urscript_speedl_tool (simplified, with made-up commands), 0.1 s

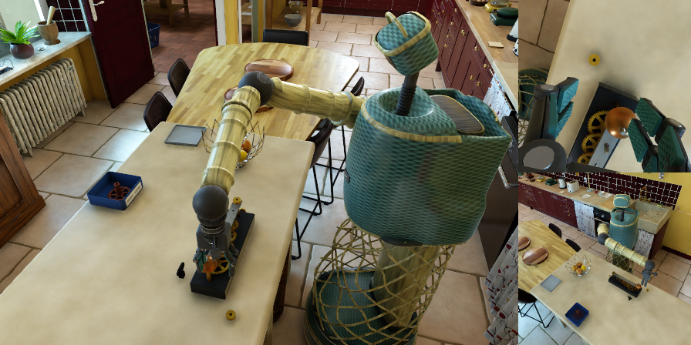R -119 851 685, 0 100 -1, -99 0 15, 76. Base. Camera 1037, 0 61 79, 100 0 0

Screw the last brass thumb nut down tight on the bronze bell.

speedl(in_tool([0.099, -0.091, 0.182, 0.00, -0.02, -0.24]), a=5)
rq_move(82)
set_base([0.000, 0.000, 0.00])
